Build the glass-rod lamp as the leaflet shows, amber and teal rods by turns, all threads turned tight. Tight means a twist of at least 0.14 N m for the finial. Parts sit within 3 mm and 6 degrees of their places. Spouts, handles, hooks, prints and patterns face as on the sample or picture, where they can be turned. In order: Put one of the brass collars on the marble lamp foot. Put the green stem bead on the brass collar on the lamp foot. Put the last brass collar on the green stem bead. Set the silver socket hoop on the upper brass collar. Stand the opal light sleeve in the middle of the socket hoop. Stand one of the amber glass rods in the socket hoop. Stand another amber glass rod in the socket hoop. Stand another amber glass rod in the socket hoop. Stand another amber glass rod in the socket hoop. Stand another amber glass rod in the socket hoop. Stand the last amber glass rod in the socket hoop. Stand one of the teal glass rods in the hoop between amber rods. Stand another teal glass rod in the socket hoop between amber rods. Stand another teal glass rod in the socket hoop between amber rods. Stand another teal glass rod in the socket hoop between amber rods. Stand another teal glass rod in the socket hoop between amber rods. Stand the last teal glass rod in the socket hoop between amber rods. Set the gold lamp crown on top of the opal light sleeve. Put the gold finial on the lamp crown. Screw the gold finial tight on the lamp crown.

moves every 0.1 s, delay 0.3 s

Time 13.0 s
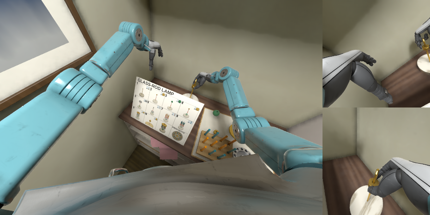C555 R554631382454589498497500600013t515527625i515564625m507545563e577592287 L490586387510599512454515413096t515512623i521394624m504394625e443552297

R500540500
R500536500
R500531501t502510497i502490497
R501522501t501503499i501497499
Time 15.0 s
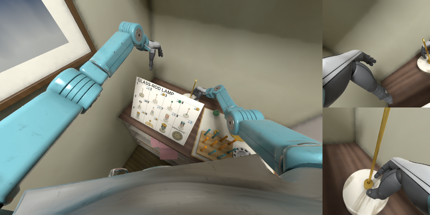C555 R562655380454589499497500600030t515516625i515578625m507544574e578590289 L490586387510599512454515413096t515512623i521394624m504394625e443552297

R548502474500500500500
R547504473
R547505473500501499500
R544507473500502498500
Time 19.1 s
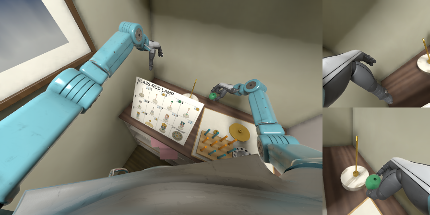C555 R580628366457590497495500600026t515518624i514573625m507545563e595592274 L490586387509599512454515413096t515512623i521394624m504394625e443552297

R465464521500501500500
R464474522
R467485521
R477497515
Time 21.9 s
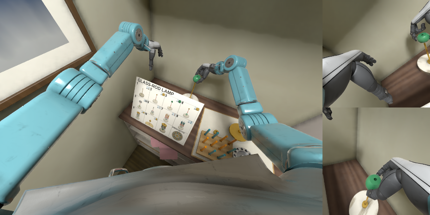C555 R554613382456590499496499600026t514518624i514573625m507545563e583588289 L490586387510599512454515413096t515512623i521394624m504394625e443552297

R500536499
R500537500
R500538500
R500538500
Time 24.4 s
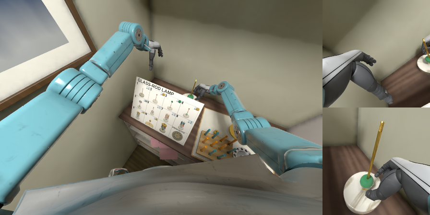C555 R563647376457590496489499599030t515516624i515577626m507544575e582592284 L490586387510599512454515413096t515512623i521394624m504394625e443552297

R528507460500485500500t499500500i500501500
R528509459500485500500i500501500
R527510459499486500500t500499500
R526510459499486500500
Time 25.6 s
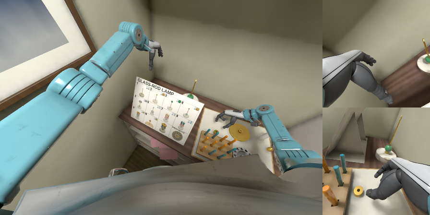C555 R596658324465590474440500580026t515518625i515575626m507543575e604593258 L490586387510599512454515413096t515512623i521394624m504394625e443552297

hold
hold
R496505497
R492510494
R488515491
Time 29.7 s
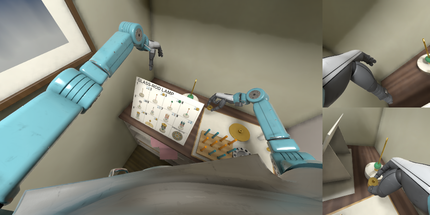C555 R572630346459590486469500595013t515528624i515566625m507545563e601594261 L490586387509599512454515413096t515512623i521394624m504394625e443552297

R482467535501507501500
R482470537500506500500
R482475539500506500500
R483482537500505500500
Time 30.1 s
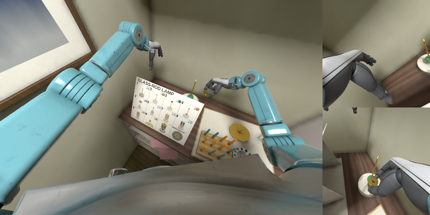C555 R564615361457590492481500598013t515528624i515566625m507545563e596591275 L490586387509599512454515413096t515512623i521394624m504394625e443552297

R486490533
R491498522501501500500
R495504511
hold
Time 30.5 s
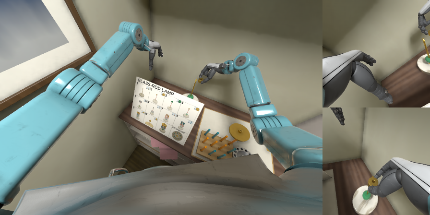C555 R556606377456590494488501599013t515528624i515566625m507545563e588584290 L490586387509599512454515413096t515512623i521394624m504394625e443552297

R500501501
hold
hold
hold
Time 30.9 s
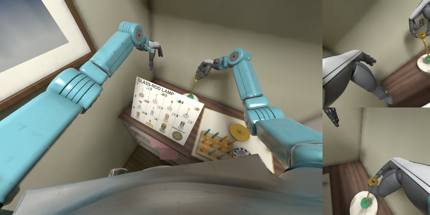C555 R554606382456590495488500599013t515528624i515566625m507545563e586583292 L490586387510599512454515413096t515512623i521394624m504394625e443552297

R500502499
R500504499499500501500
R500506499499500502500
R500505500
R500505500
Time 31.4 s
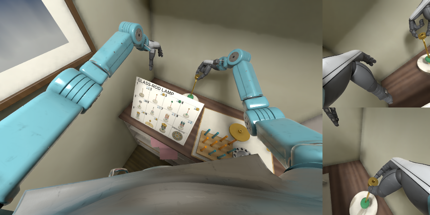C555 R554607382456590495488500599013t515528624i515566625m507545563e586583291 L490586387510599512454515413096t515512623i521394624m504394625e443552297

R500505500
R500506500
R500506500
R500506500
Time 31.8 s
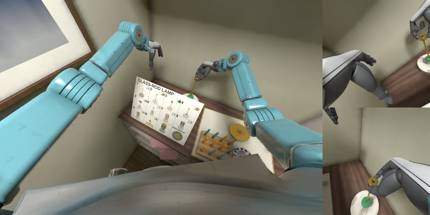C555 R554610382455589494488501599013t515528624i515566625m507545563e586584291 L490586387510599512454515413096t515512623i521394624m504394625e443552297

R500505500
R500505500
R500504500
hold
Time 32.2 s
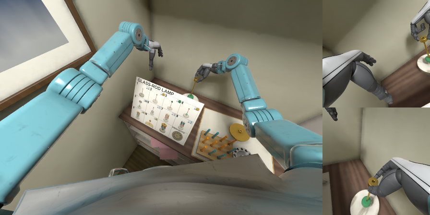C555 R554612382455589494488500599013t515528624i515566625m507545563e585585291 L490586387510599512454515413096t515512623i521394624m504394625e443552297

hold
R501500499
hold
R500500500
R500503500
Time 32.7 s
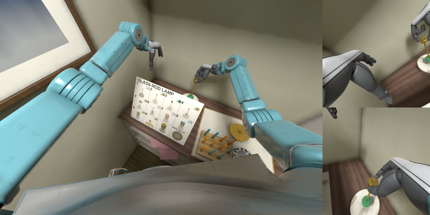C555 R554614382455589494488500599013t515528624i515566625m507545563e585585290 L490586387510599512454515413096t515512623i521394624m504394625e443552297

R500509500
R500517500
R500526500
R500533500
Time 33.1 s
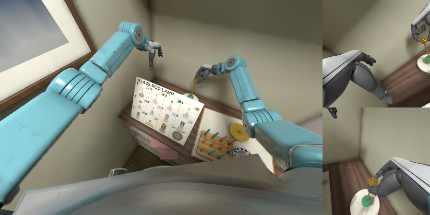C555 R555615382455589494488500599013t515528624i515566625m507545563e585585290 L490586387510599512454515413096t515512623i521394624m504394625e443552297

R500536500
R500537500
R500536500
R500534500
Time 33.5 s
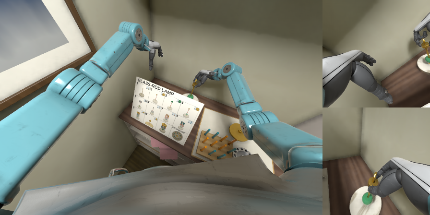C555 R554627382455589494488501599013t515528624i515566625m507545563e582588289 L490586387510599512454515413096t515512623i521394624m504394625e443552297

R500529500
R500523500t500507498i501492498
R500515500t500501500i500499500
R500509500t500499500i500501500
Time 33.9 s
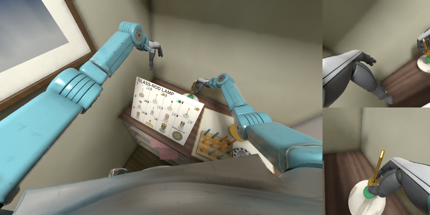C555 R554642382455589494488501599013t515528624i515566625m507545563e578588291 L490586387509599512454515413096t515512623i521394624m504394625e443552297

Rt500499500i500502500
Rt500498500i500502500
Rt500498500i500502500
Rt500494500i500505500m500499504
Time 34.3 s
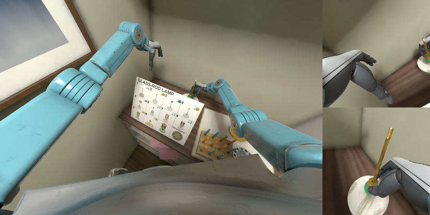C555 R554648382455589494488500599015t515526625i515568625m507545563e576587292 L490586387510599512454515413096t515512623i521394624m504394625e443552297

Ri500504500m500499506
Rm500500506
Rm499500506
R502497500m499500505
R506490499m500499504
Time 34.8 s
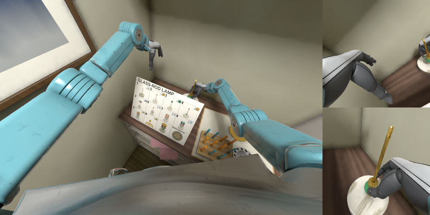C555 R554648382455589494488500599023t515521624i515573625m507544567e576587292 L490586387510599512454515413096t515512623i521394624m504394625e443552297

R514485493500497500500t500506500i500496500m500499503
R524483482500493500500m500500502
R532483471500490499500i500495500
R535486463500489499500t500501500i500499500
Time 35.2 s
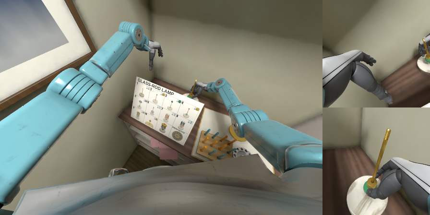C555 R556645381455589494488500599024t515520624i515573625m506544573e579588290 L490586387510599512454515413096t515512623i521394624m504394625e443552297

R536490460500489499500t501505499i501495499m500500499
R535492458500489500500t500501500i500499500m500500499
R534494456500490500500t500505499i500495499
R533496455500492500500t499499500i499501500m500500501
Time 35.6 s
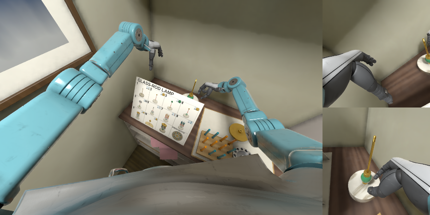C555 R570639368458590488474500597016t515526624i515569625m506544574e593590279 L490586387510599512454515413096t515512623i521394624m504394625e443552297

R532498454500493500500t500502500i500499500m500500501
R532499454500494500500t500498501i500501501
R531501453500495500500
R530504453499496500500t500498500
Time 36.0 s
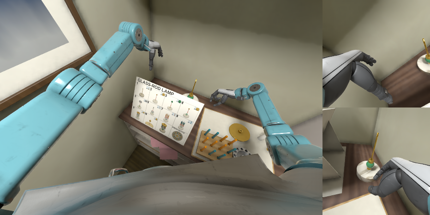C555 R585637349460590484461500592012t515529624i515567625m506543574e604590264 L490586387510599512454515413096t515512623i521394624m504394625e443552297

R528506453499497500500
R528508453500497500500
R527511452500497500500
R526514452499497500500
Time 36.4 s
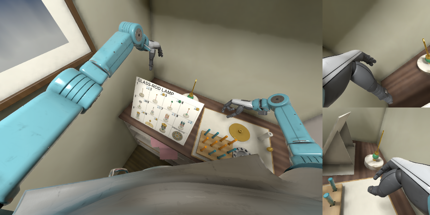C555 R598637328462591481455500589013t515527624i516567626m506543574e611588247 L490586387510599512454515413096t515512623i521394624m504394625e443552297

R526517453499497499500
R526519454500497499500
R524521455500496500500
R522524456500496500500
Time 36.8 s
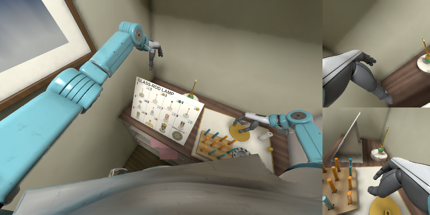C555 R610642307463591480451500587014t515527624i516567626m506543574e613587233 L490586387510599512454515413096t515512623i521394624m504394625e443552297

R518525463500496500500
R510523474499497499500
R504516486
R501508494
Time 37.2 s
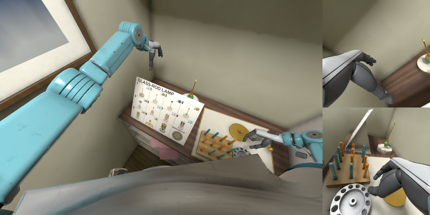C555 R621652288464591479447499585014t515527624i516567626m506543574e612586227 L490586387510599512454515413096t515512623i521394624m504394625e443552297

hold
hold
hold
R496504498
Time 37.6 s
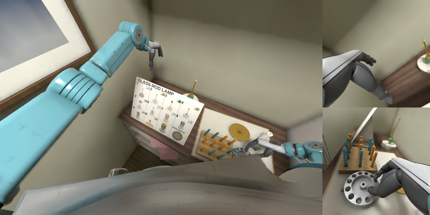C555 R622658282465591477445500584014t515527624i516567626m506543574e612587227 L490586387510599512454515413096t515512623i521394624m504394625e443552297

R491510494
R488516492
R487519492
R491517494
R495514496t500503500i499496500
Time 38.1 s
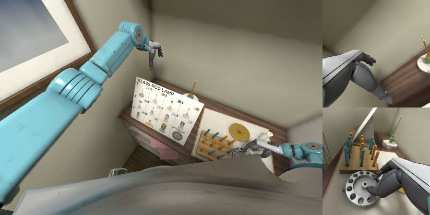C555 R620661281466591477445500584014t515527624i516567626m506543574e610589226 L490586387510599512454515413096t515512623i521394624m504394625e443552297

R499508499500501500500t500505500i500494500
R500502500500503500500i500494500
R500500500500503500500t500504500i501493500
R500500500500503500500i501495498
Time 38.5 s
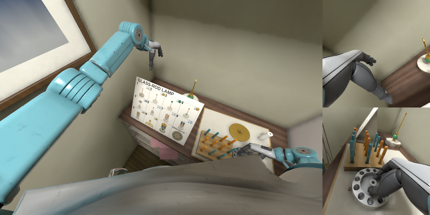C555 R617668278465591477446500584012t515528624i515565626m506543574e607591226 L490586387510599512454515413096t515512623i521394624m504394625e443552297

Rt501509497i501490496m500500497
Rt502515495i502485494
Rt502516495m500500497
Rt502516495i503485495m500500497
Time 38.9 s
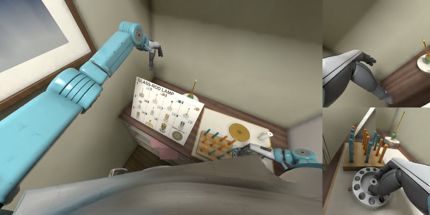C555 R617668279464591479449500586008t515529625i516562626m506543574e607591225 L490586387510599512454515413096t515512623i521394624m504394625e443552297

R500498500m500500497
R500493500m500500497
R502487502m500500497
R508483510
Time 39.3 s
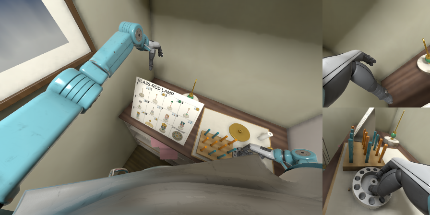C555 R617668279464591479449500586007t515531624i516561625m506544570e607591225 L490586387510599512454515413096t515512623i521394624m504394625e443552297

R514480520m500500497
R517477533500501500500
R517476542500502500500m500500497
R510473546500502500500
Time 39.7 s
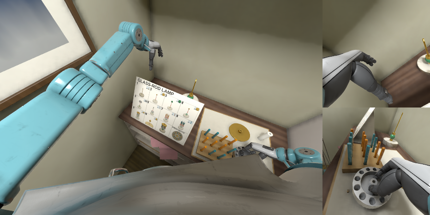C555 R619663281464591479449500586007t515531624i517561625m506544567e609589226 L490586387510599512454515413096t515512623i521394624m504394625e443552297

R502472546500502500500
R493471545500503500500t503515496m500501499
R486470544501503500500
R481470542501503500500
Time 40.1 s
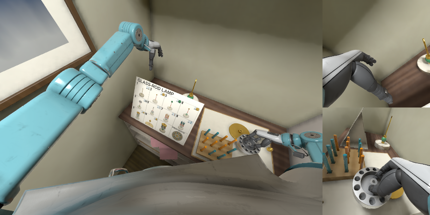C555 R624652299464591479451500587007t515531624i517561625m507544564e614586240 L490586387509599512454515413096t515512623i521394624m504394625e443552297

R477470540500503500500
R474471539500503500500
R472471538501503500500
R470472537501503501500
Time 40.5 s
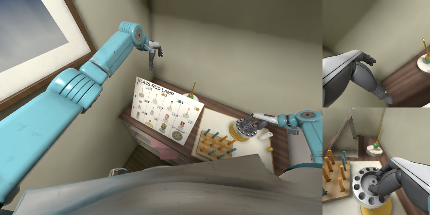C555 R618640318463591481455501589007t515531624i517561625m507545563e614585247 L490586387509599512454515413096t515512623i521394624m504394625e443552297

R469472536500503500500
R468473536500503500500
R467474535501503501500
R465475535501503501500
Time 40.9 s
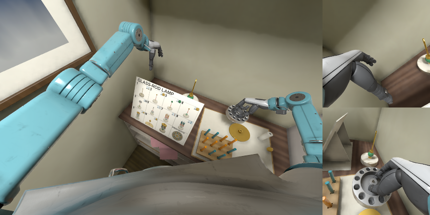C555 R605628334462591483459500591007t515531624i517561625m507545563e613584256 L490586387509599512454515413096t515512623i521394624m504394625e443552297

R465475535t503515495i501485495
R464477535500502500500
R463478534500502500500
R463479534501502500500
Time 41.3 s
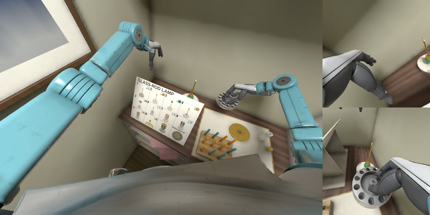C555 R590617350462591484463500593007t515531624i516561625m507545563e609583268 L490586387509599512454515413096t515512623i521394624m504394625e443552297

R462480534
R461482534
R461484534500501500500
R463489531
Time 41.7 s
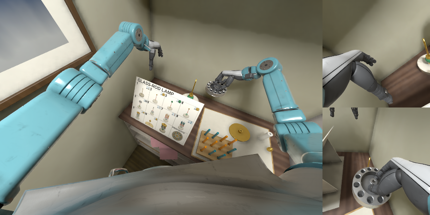C555 R574608365461591485465500594007t517531624i515562625m507545563e601581283 L490586387509599512454515413096t515512623i521394624m504394625e443552297

R469495526501501500500
R480502516
R491506507
R497505502
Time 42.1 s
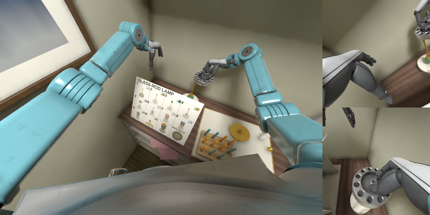C555 R558603379461591485466501594007t517532624i515562626m507545563e589576295 L490586387509599512454515413096t515512623i521394624m504394625e443552297

hold
hold
hold
R501499500t500514495
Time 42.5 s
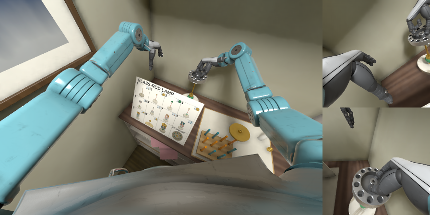C555 R554605382461591486466500594007t517532624i515562626m507545563e586576297 L490586387509599512454515413096t515512623i521394624m504394625e443552297

R501501500502500501500
R501503499505500501500
R501504499
R501504500502500500500
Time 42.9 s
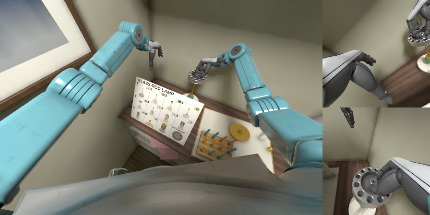C555 R554606382461591486466500594007t516531624i515562626m507545563e587577296 L490586387510599512454515413096t515512623i521394624m504394625e443552297

R500504500
R500505500
R500505500
R500504500
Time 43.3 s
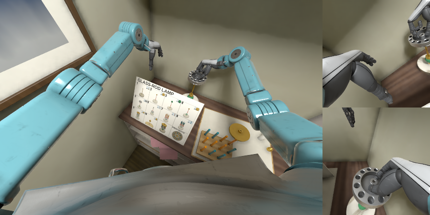C555 R554608382461591491466495594007t516531624i515562625m507545563e587579294 L490586387510599512454515413096t515512623i521394624m504394625e443552297

R500504500
R500504499
R500505499
hold
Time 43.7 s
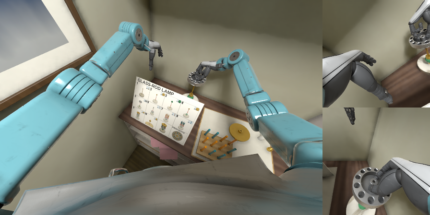C555 R554611382461591491466495594007t516531624i515561625m507545563e587580294 L490586387510599512454515413096t515512623i521394624m504394625e443552297

hold
hold
hold
hold
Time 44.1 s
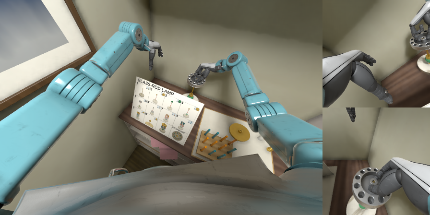C555 R554613382461591491466495594007t516531624i515561625m507545563e586580294 L490586387510599512454515413096t515512623i521394624m504394625e443552297

hold
hold
R501506500500499500500
R501515500500498500500
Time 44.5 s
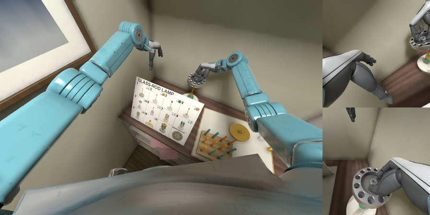C555 R554612382461591491466495594007t516531624i515561625m507545563e586580294 L490586387510599512454515413096t515512623i521394624m504394625e443552297

R500526500500497500500
R500534500500496500500
R500538501500496500500
R500538501500496500500
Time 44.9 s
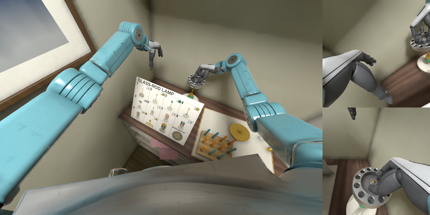C555 R554617382461591490464495593007t516531624i515561625m507545563e585581294 L490586387510599512454515413096t515512623i521394624m504394625e443552297

R500535500500496500500
R501530501501497500500t500511497i502488496
R502521502501498499500t500504499i501496499
R500513499t500499500i500501500e485468523
